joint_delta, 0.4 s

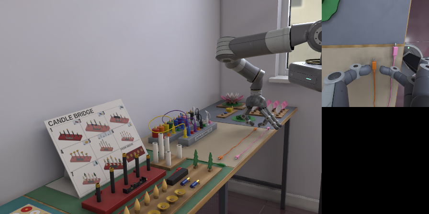R joints 34 96 -64 101 -59 -78 -72, 112 -504 26, -2 3 -100, -73 69 3, 20, tips 0 -23 158, 30 121 160, 0 21 160, -30 125 157. Torso joints 917. Base. Camera 798 1182 570, -9 -97 -23, -99 10 -4

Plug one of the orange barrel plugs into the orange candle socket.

R494507504499507504481494t500505500i500504497m500495500
